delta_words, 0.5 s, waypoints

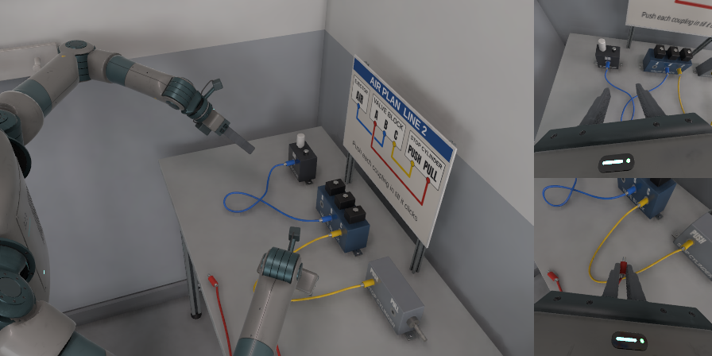R 77 1032 850, 15 82 55, 91 10 -40, 14. L -57 916 1261, 64 75 16, 46 -21 -86, 60. Base. Camera 1118, 1 64 77, 100 -1 0

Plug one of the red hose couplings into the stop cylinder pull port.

R right 91 down 6 near 54 tipaway 2 cw 25 tipleft 2 close 14 L right 0 B500500500
